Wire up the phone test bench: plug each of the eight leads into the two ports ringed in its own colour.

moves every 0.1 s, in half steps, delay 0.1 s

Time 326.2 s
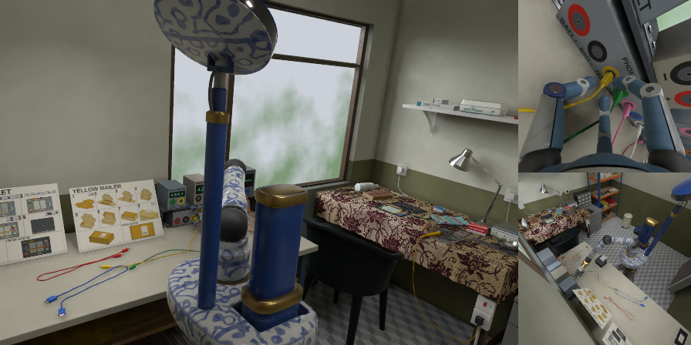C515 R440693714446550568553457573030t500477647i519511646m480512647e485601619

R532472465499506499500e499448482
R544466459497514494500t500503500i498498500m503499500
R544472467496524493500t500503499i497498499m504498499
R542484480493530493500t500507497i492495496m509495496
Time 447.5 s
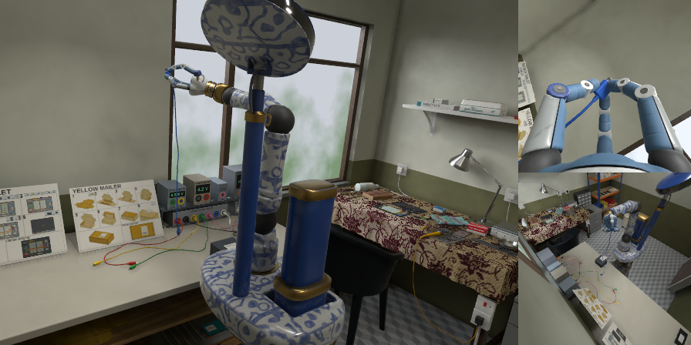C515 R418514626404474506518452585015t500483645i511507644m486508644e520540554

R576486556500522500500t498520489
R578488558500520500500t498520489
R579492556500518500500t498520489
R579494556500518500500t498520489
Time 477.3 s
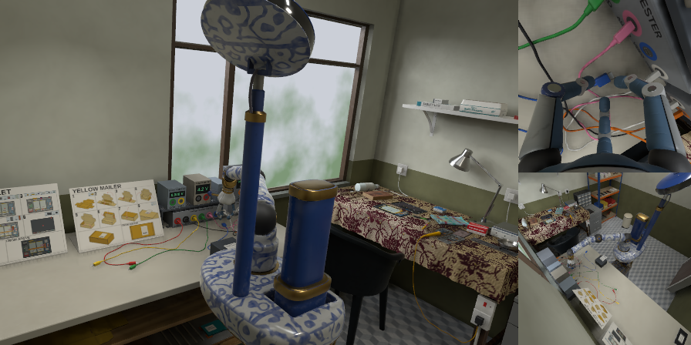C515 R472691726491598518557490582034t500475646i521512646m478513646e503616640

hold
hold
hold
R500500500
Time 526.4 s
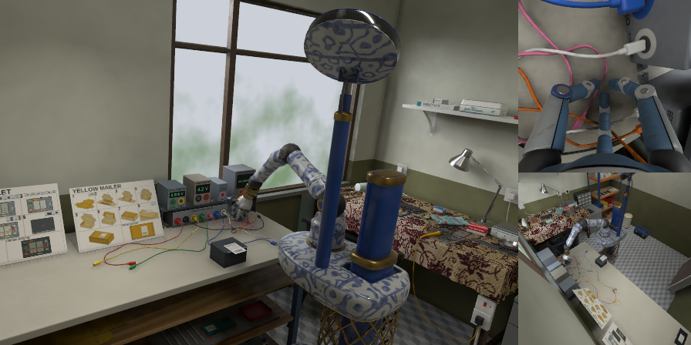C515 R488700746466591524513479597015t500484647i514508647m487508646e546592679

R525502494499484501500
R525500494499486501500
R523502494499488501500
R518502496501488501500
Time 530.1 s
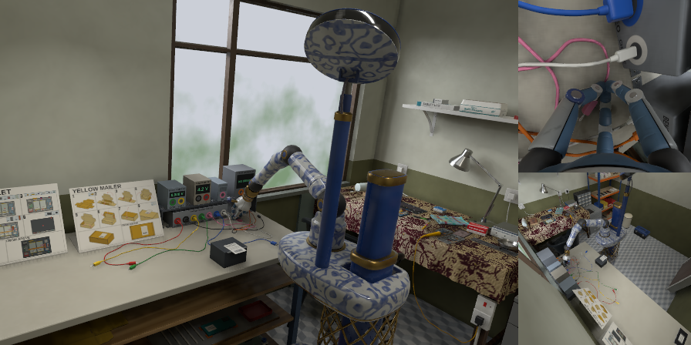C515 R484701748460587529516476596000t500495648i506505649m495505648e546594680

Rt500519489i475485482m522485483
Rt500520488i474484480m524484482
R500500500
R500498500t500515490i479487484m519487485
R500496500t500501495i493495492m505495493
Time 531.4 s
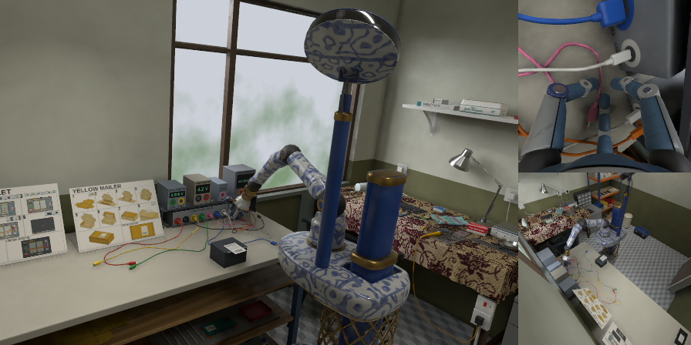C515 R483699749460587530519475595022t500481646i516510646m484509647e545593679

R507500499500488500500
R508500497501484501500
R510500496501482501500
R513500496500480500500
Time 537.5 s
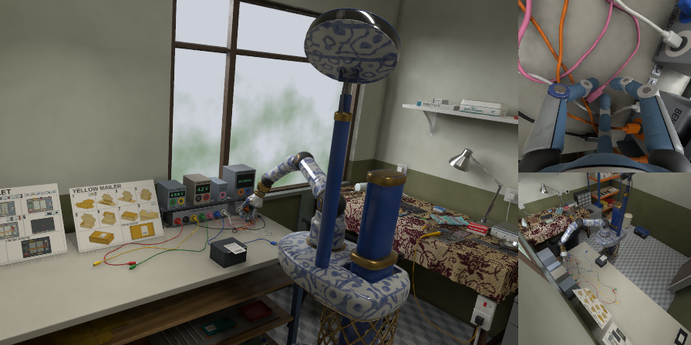C515 R500701750460591502458479588022t500481646i516510647m484510647e562602690

R500504500t500504500i496497500m503497500
Ri496497500
Rt500504501i495497500m503498501
Rt500499501i495497500m499500501
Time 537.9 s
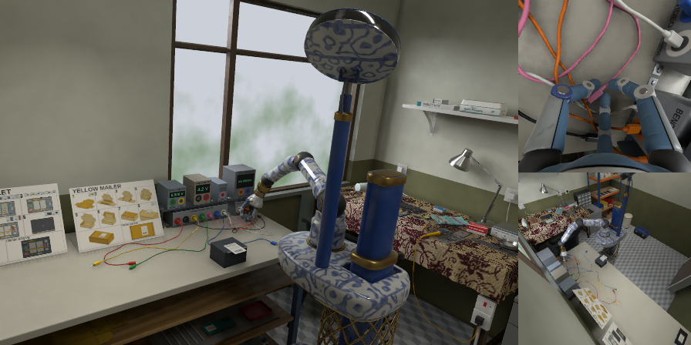C515 R500701750460591502458480588014t500485646i513507647m487508646e562602690

Ri495497500m499500500
R496504501t500498500i495497500
R489502500i495497500
R480500500i495497500
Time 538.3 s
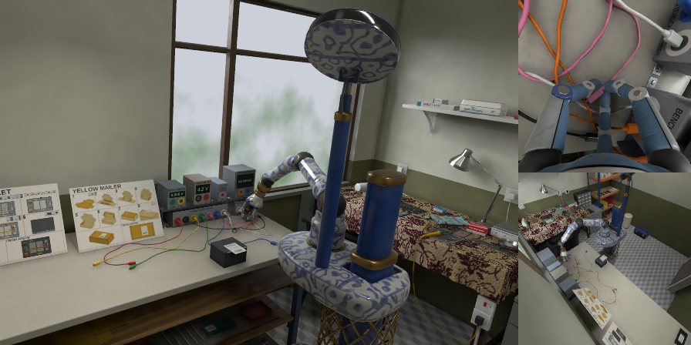C515 R500701750460591502458480588010t500485646i507504647m487508647e562603690

R476500499500502500500i494497499
R473498496500504500500t500502499i497499498m503499499
R470498493500508500500t500506498i494497496m507497497
R467496493500514500500t500509497i492495494m511495495
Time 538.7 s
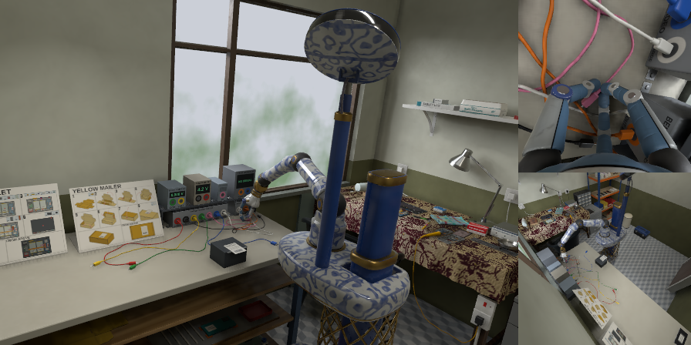C515 R495700750460591503460480589005t500485646i501501646m486506646e559603689

R467492490500518500500t500507497i493496495
R469488486501518501500t500500501i501500502m502502501
R477482480500512500500t500503501i500500502m503501501
R487474476500508500500m504500501
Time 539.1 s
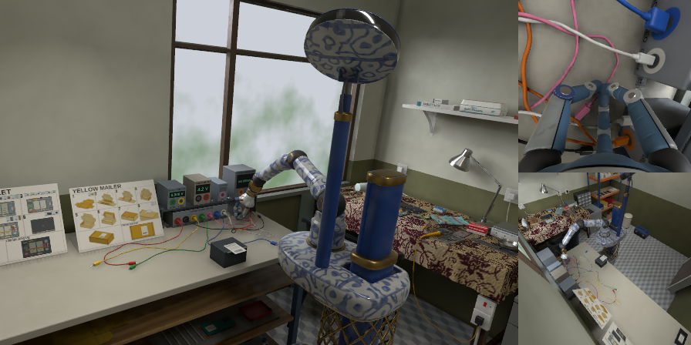C515 R488699747460591508471479594002t500487646i501501646m488505646e554600687

R493466473t500505500m505498500
R496466473t500507499m506497499
R497472477t500507499i502500499m507496499
R499478482t500505498i498498497m507497497
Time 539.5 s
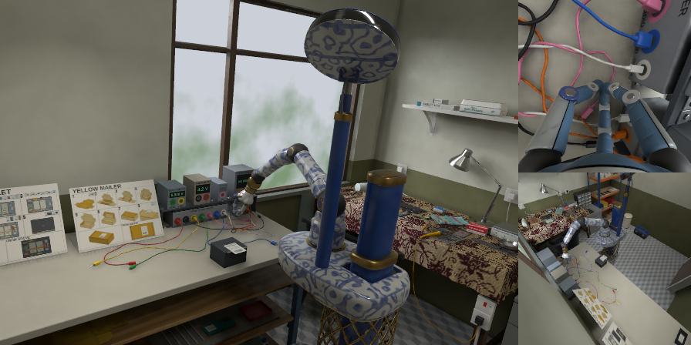C515 R487693742460591509474479594001t500490648i502502648m490506648e554592683

Rt500506497i497497496m508496496
hold
R500500500i496496497
hold
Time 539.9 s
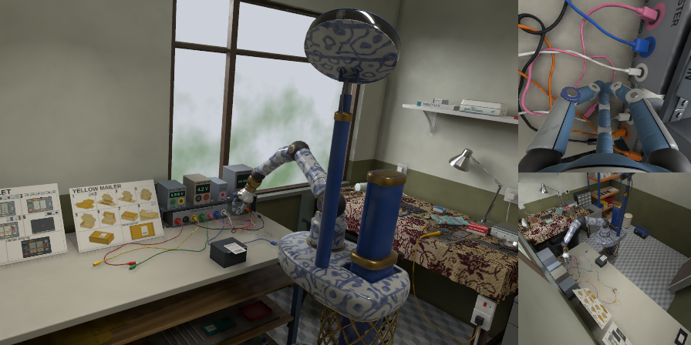C515 R487690740460591509473479594000t500492647i504504647m491504648e554589682

R501500501t500504497i497496497m506497496
R503506511500498500500t500500498i501499498m502499497
R504512518500494500500t500492499i509503499m495503498
R506514523500492500500t500489500i514506500m491505499
R506516525500492500500t500490500m491505500
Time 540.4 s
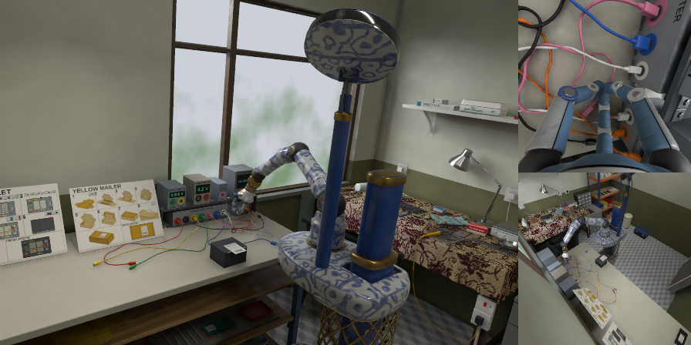C515 R487691742460591508471480594002t500490646i506504646m491504646e554591683

R506516525500492500500t500495500m494504501
R507516524500492500500
R513514521500492500500i500501500m500501500
R518512518500492500500
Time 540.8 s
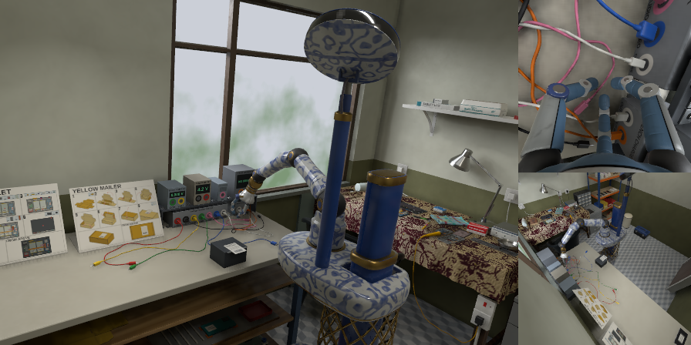C515 R488695747460591505466480592024t500480646i517510646m483509646e555599686

R521506510500492500500
R523504503500494500500
R525502503500494500500
R527500501500494500500m498500501
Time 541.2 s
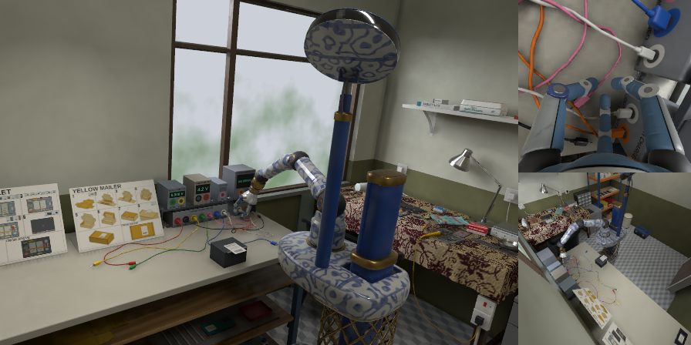C515 R492697750460591503461480590023t500480646i517510646m484510646e557602688

R525500500500494500500
R523500500500494500500
Rm498500501
hold
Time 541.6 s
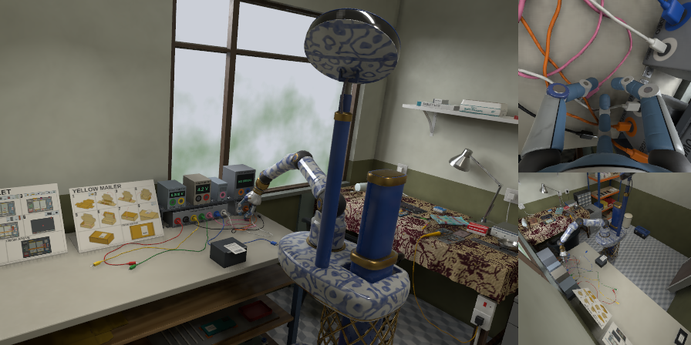C515 R498697750460591501456480588023t500480646i517510646m484510647e561601689

Rm499500500
R501500499m500500499
hold
hold
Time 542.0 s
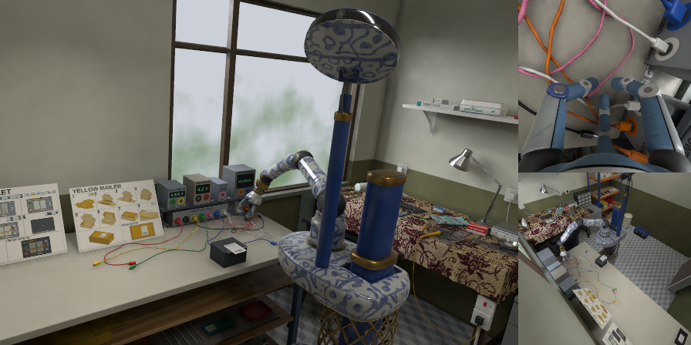C515 R498697750460592501456480588024t500480646i517510646m483510647e561601689

R500500500
hold
hold
R503506500
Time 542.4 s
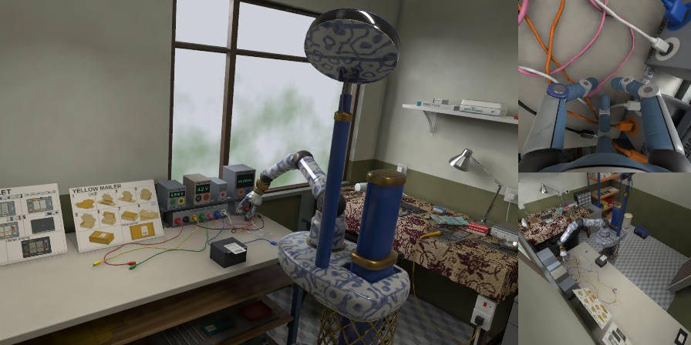C515 R499697750460592501456480588023t500480646i517510646m483510646e561601689

R508512500501500501500
R508512500
R506510500m500500501
R501512499
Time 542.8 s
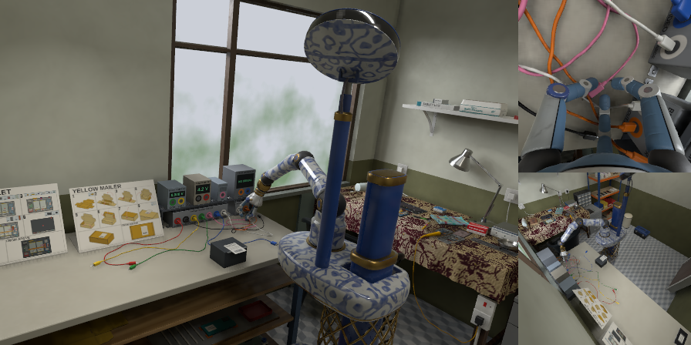C515 R500699750459591501456479587023t500480646i517510646m483510646e562601689

R500510500t500502500i498499500m500499501
R500506500t500504500i496498500m503497500
R500504500t500504500i496498500
Rt500501500i498498499m502498499
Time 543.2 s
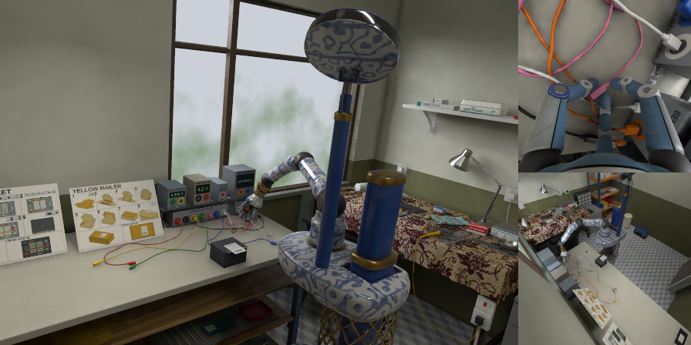C515 R500701750459591501456479587019t500482646i515509646m486510646e562602690

Rt500504498i494496497m506495497
Rt500508497i490494495m510493495
R500502500t500508497
Rt500504499i497498499m505496498
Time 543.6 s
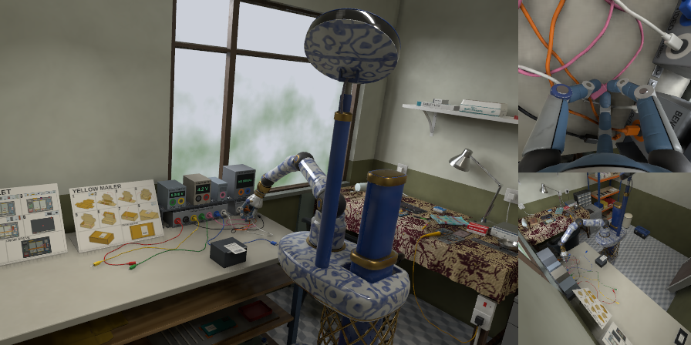C515 R500701750459591501456479587011t500485646i511506645m489507645e562603690

Rt500505498i498499499m506495497
hold
hold
R500500500t500506498i497498499m507494496
R497498500i498499499
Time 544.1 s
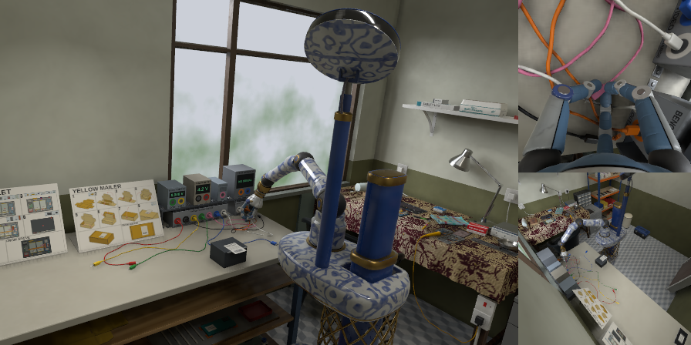C515 R500701750459591501456479587007t500486646i507504643m490508646e562603690

R492498500t500504498i499499500m505495497
R483496500t500503499i501501501m503496498
R476496499500502500500i502501501m502497499
R475496497500504500500t500503499
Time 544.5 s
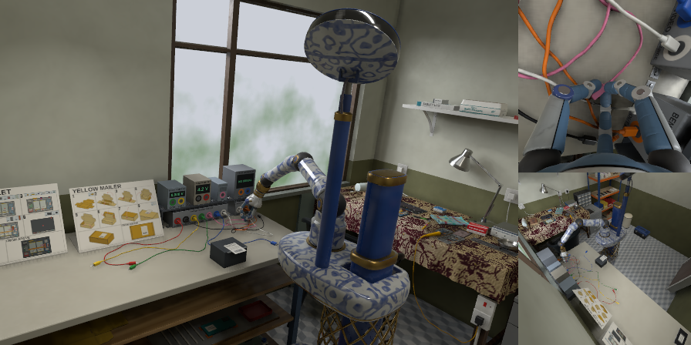C515 R498701750459591501456479587007t500486646i507504644m490508646e561603690

R475496494500510500500t500503499i502501501
R475494492500516500500t500502499i502501501m502498499
R475494489500520500500
R475492486500522500500t500502499i502501501
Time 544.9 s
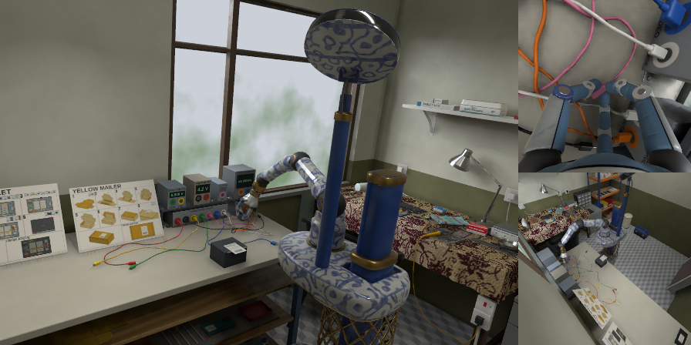C515 R493700749459591504463480591010t500485647i509505644m488506647e557602688

R482488482501518499500m502499499
R490482476501510499500
R496474470t500501500
R501470470
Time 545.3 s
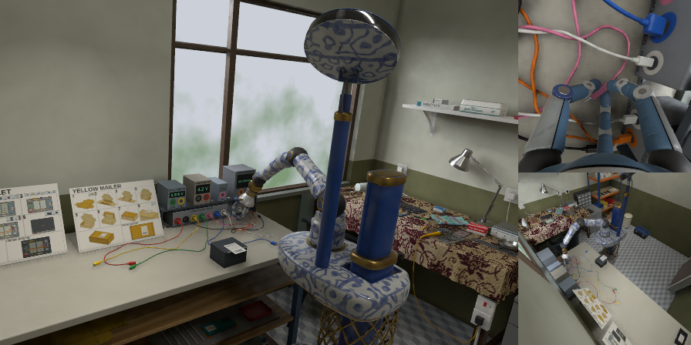C515 R489697745460591509475479594011t500485647i510506645m489508647e554596685

R504472473500498500500m501498500
R504480479500496500500
R501488487i501501501
hold
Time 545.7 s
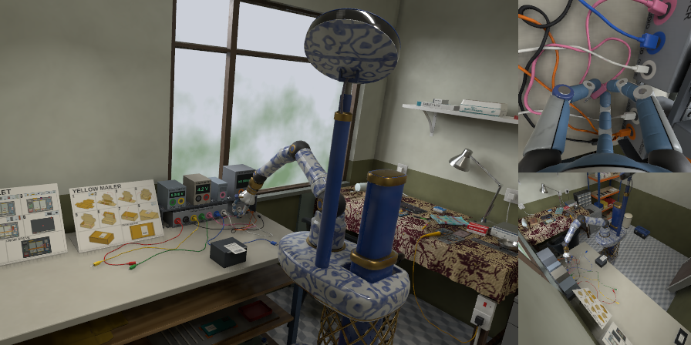C515 R489692739460591509474479594012t500485647i511506645m489508647e555588682

hold
hold
hold
hold
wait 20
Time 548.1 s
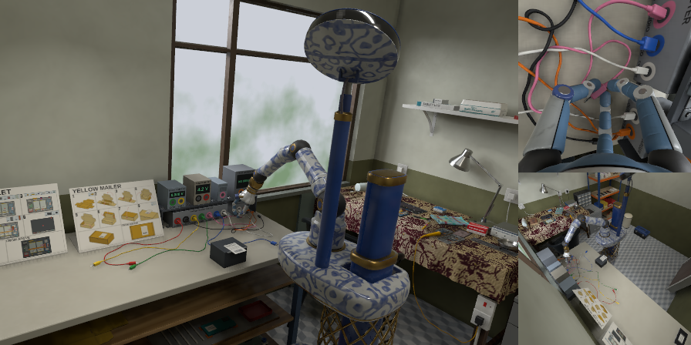C515 R489691738460591509473479594012t500485647i511507646m489508647e555587681

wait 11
R510500490
R518498479499498501500
R525496469
R530498465499498499500
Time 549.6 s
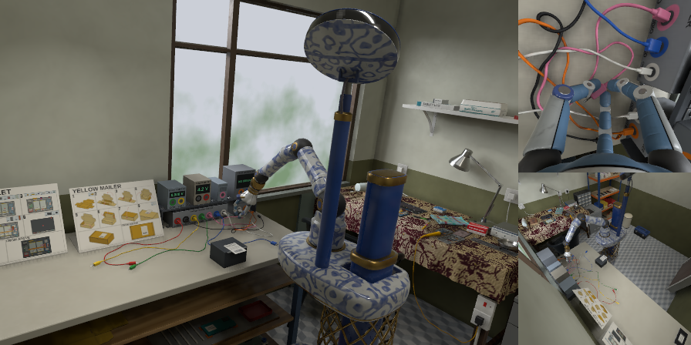C515 R492691736460591508472479594012t500485647i511507646m488508647e557585681

R531498463499498499500
R532500465497496500500
R532500465
R531500466500498500500
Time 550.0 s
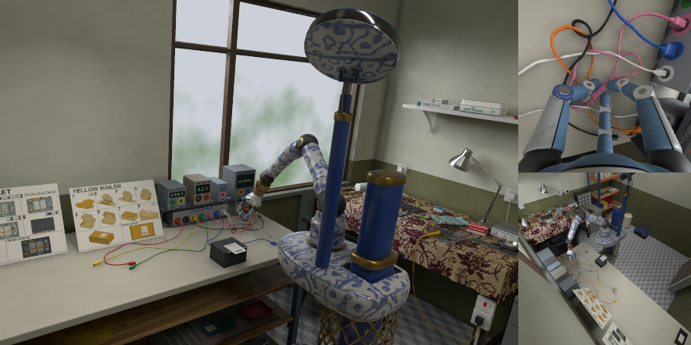C515 R499691728460591507471480593012t500485647i511507646m488508647e563580679

R531502466500498500500
R531502469499496499500
R531502472497496500500
R531502472500496500500
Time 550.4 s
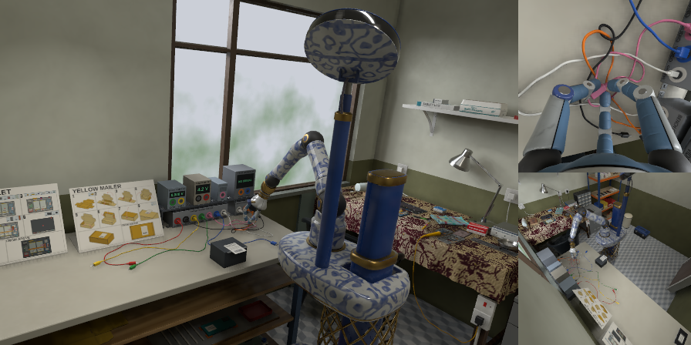C515 R504692721460591506469480593012t500485647i511507646m488508647e568575678

R532504470500496500500
R532506470
R532506473
R528506475500496500500
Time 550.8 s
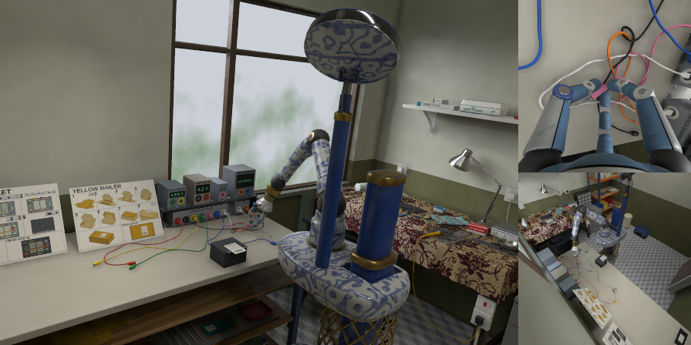C515 R511693715460591505467480592012t500485647i511507646m488508647e574573677

R523512480
R514518489497498500500
R506520494
R500520500
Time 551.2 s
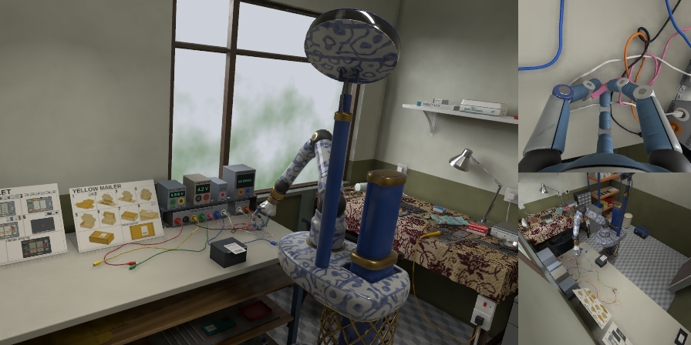C515 R516695711459591504465480592012t500485647i511507646m488508647e578573678

R499520501
R497518503
R499510501
R500504500
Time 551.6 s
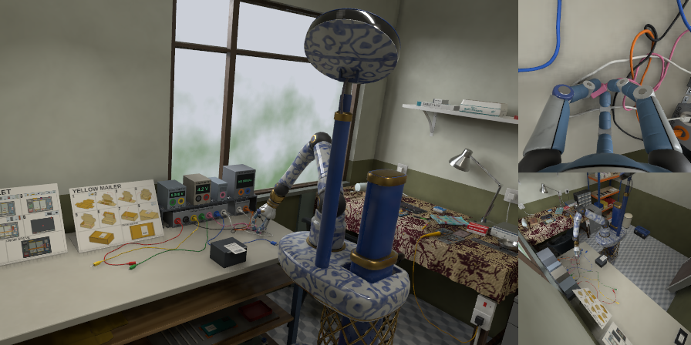C515 R516700711459591504465481592012t500485647i511507646m488508647e577576680

hold
hold
hold
hold
Rt500501499m501499499
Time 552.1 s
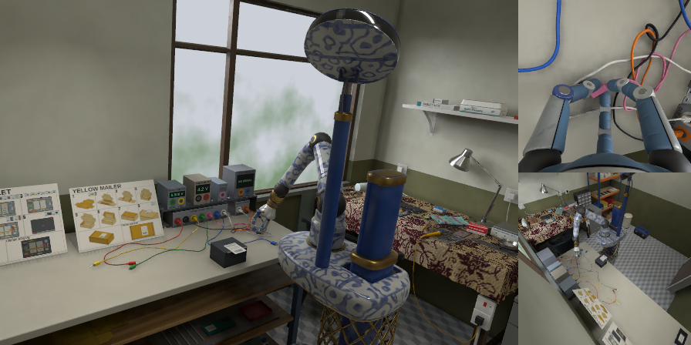C515 R516700711459591504465481592012t500485647i511507646m488508647e577577680

Rt500501500m501500500
Rt500499500m499500500
Rt500498500i502501500m498501500
Rt500497500i503502500m498501500
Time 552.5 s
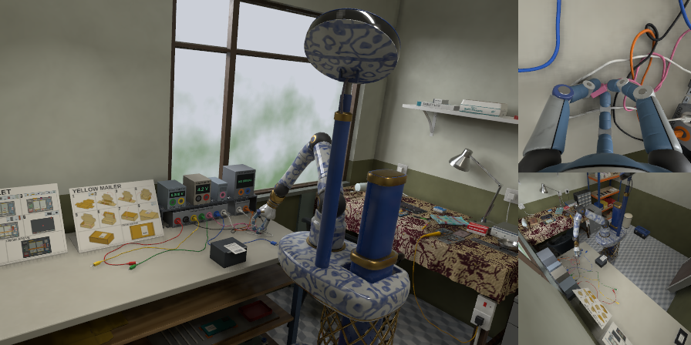C515 R516700711459591504465481592013t500484647i511507646m488508647e577577680

Rt500497500i503502500m497501500
Rt500496500i504502500m495503500
Ri504502500m496502499
hold
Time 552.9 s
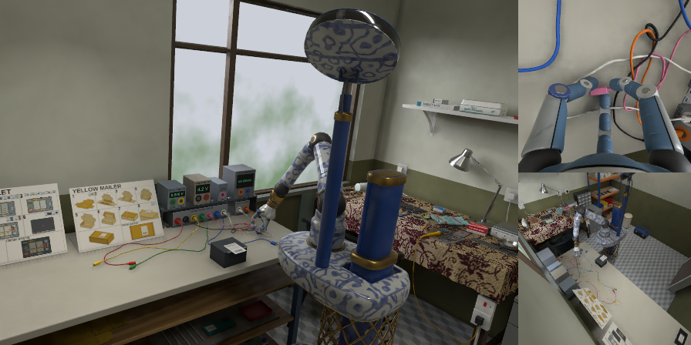C515 R516700711459591504465481592022t500480647i515509646m484510647e577577680

Rm499500500
Rt500500499
hold
R500496500
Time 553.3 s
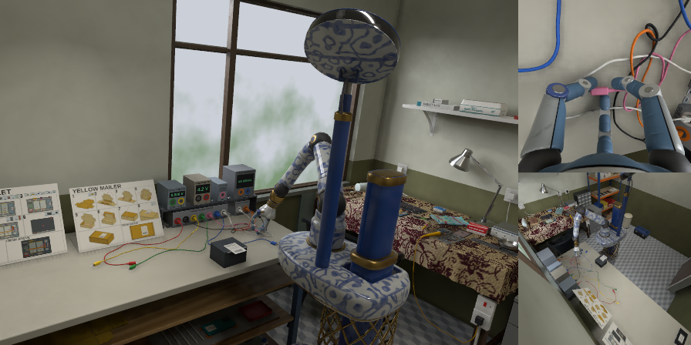C515 R516700711459591504465481592026t500479647i517510646m482511647e577577680

R500484500
R499474501501502501500
R499468501501504501500
R494468503501510504500
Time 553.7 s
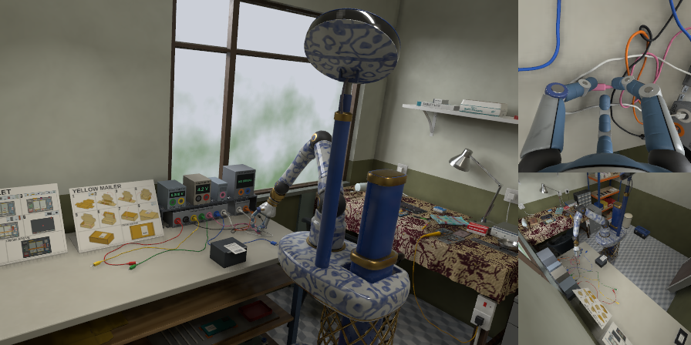C515 R516697711459591504466480592026t500479646i517510646m482511647e578574679

R490476504503516506500
R489482506503522508500
R486482506504526510500
R484482507504528510500
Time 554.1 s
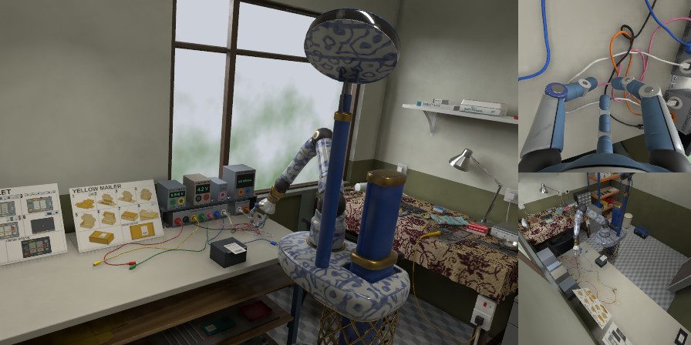C515 R514691713456589512480477595026t500479646i517510646m482511647e579571676

R484484507504526510500
R487488504504522507500
R492490503503516506500
R493494501503510503500
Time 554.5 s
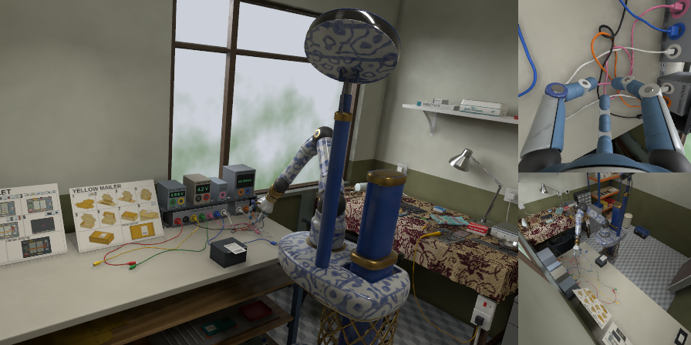C515 R510688714453585523498473596026t500479646i517510646m482511647e579569674

R499496501501504501500
R500498500
hold
hold
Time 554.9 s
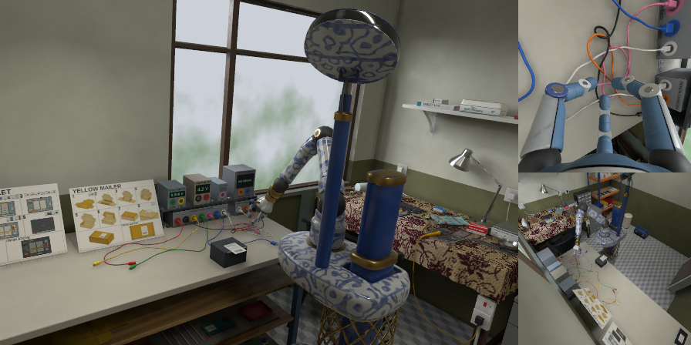C515 R510687714453585525502473596026t500479646i517510646m482511647e579568674

R492500506501504504500m502499499
R482500513504508507500t500504499i495497498m507496497
R470498521507512513500t500501501i499499501m501499500
R459498527510516518500t500503499i495497498m505497498
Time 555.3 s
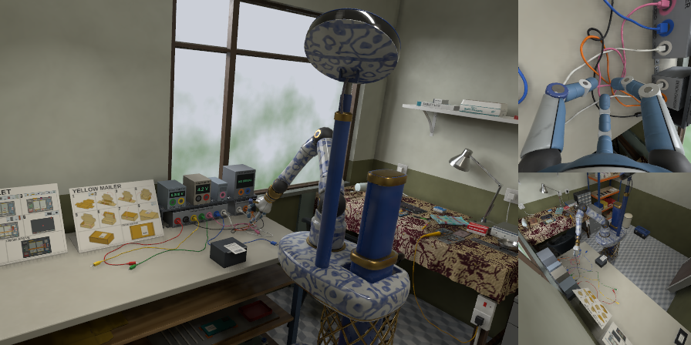C515 R507687716451582528506471595020t500481646i516509645m486509645e580570675

R453498533514520523500t500509496i489494494m511494494
R449498537517522523500t500500501i501501501m498501501
R446496537518522521500t500497502
R446496537518524521500i507504504
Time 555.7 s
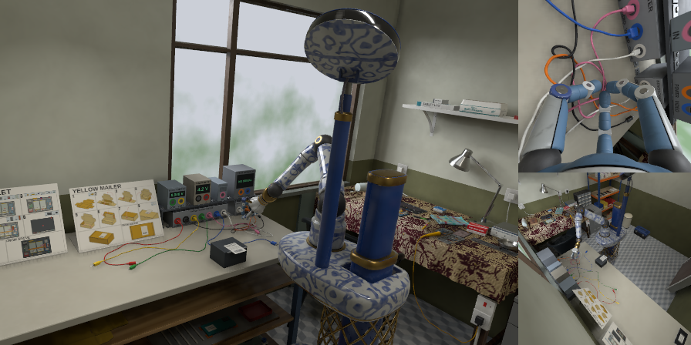C515 R497686724444571544525464590012t500484645i511507644m489506644e582579682

R448498535518524521500
R448498535520522520500
R449502534520520520500
R453506533520516517500
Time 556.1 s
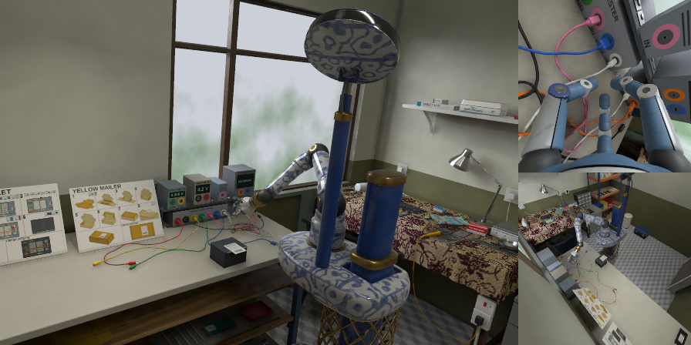C515 R486685732444555561545458579021t500481647i516510647m484509647e577591688

R463514528516512513500
R472522525513506510500
R480522523510502507500
R484520518508500506500
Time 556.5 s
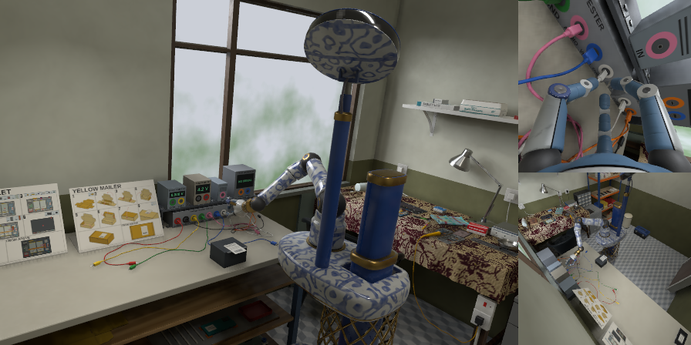C515 R478689739444544571554455571022t500481647i516510647m484509647e571603692

R492512508
R497504503
hold
hold
R499506501
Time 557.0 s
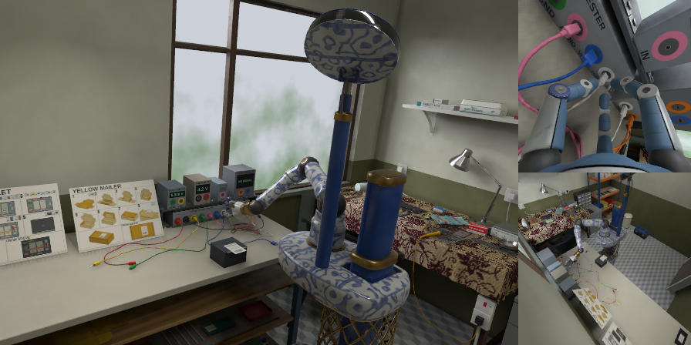C515 R477690741443541572555454570022t500481647i516510647m484509647e570609693

R499512504
R499516507500502500500
R499514507
R497512508
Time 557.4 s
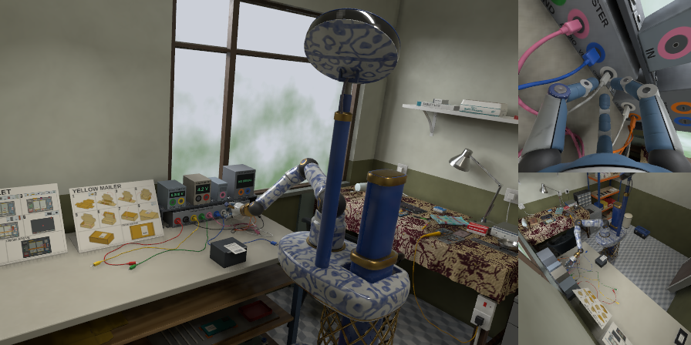C515 R476693742444541572556454569022t500481647i516510647m484509647e569611693

R496508507
R496502504
hold
R501498501
